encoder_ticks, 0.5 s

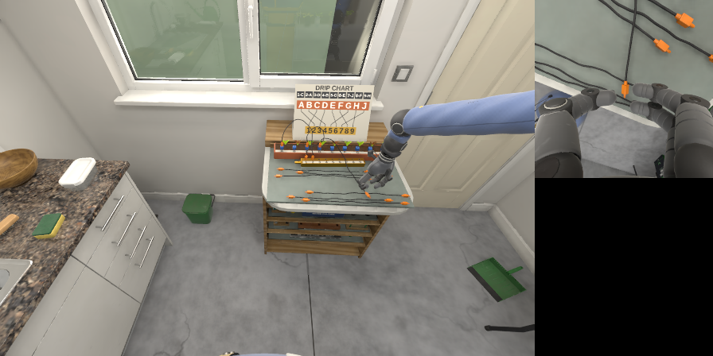R joints 96 44 -132 81 -50 9 -161, 841 -459 916, 5 3 -100, 34 -94 -1, 21, tips 0 -23 159, 15 21 160, -15 21 160. Torso joints 897. Base. Camera 138 -6 1712, 68 2 -73, 2 -100 0
3142,2548,547,2973,1478,2147,219,21,0,-23,159,15,21,160,-15,21,160,897,0,0,2048

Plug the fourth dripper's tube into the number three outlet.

3084,2543,555,2947,1542,2118,212,21,0,-23,159,15,22,160,-15,22,160,897,0,0,2048
